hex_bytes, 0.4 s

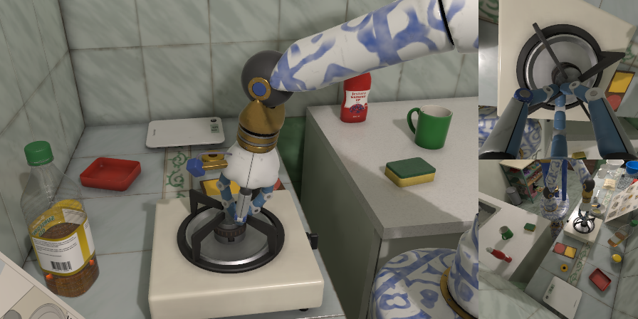R -4 440 582, -16 98 12, 15 -10 98, 2, tips 0 -8 145, 10 6 144, -4 7 145. Camera 552, -1 50 87, 100 1 0

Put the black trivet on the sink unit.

82180E744800800800C588008008008008008007E97DC7F7
